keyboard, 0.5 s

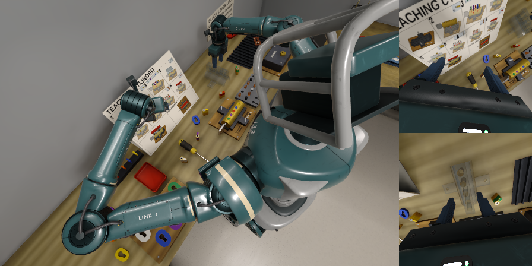R 52 699 803, -1 100 0, 59 1 81, 50. L -209 542 391, -10 85 52, 98 0 19, 90. Base. Camera 823, -6 88 47, 100 7 0

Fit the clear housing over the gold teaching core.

R> d1 f35 x12
